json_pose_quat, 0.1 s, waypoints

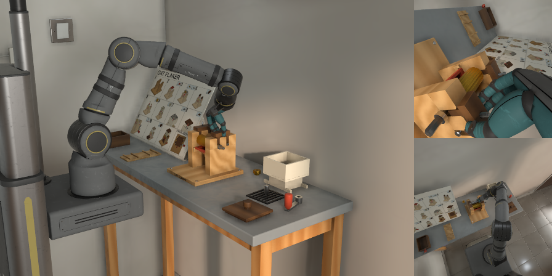R 469 -72 148, 30 1 -95, -5 100 0, 21, tips 12 22 104, 18 55 105, 3 56 105. Base. Camera -492 -1412 610, 54 79 -28, 83 -56 -1
{"arm": {"position": [0.469, -0.072, 0.148], "rotation": [0.152, -0.023, 0.988, 0.004], "gripper": 0.021, "thumb": [0.012, 0.022, 0.104], "index": [0.018, 0.055, 0.105], "middle": [0.003, 0.056, 0.105]}, "base": [0.000, 0.000, 0.000]}

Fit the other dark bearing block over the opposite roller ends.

{"arm": {"position": [0.469, -0.073, 0.145], "gripper": 0.007, "thumb": [0.014, 0.035, 0.101], "index": [0.017, 0.047, 0.102], "middle": [0.003, 0.051, 0.103]}, "base": [0.001, -0.001, 0.000]}
